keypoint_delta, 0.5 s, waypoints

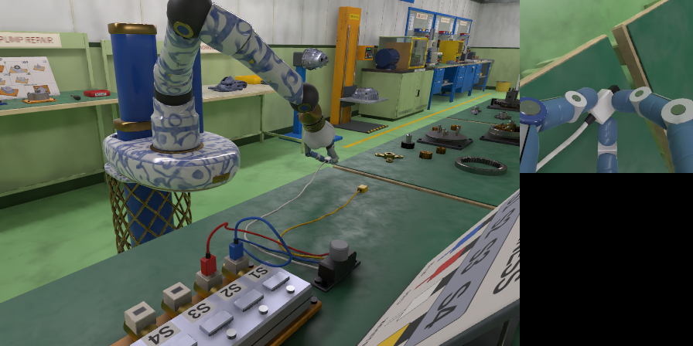R 208 316 1027, 39 76 52, 92 -32 -21, 18, tips 0 -17 146, 12 7 144, -16 11 146. Base. Camera 376, 0 34 94, 100 -1 0

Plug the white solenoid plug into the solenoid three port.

R497490494513495497484506504t500503499i500500500m503495498 B500500500
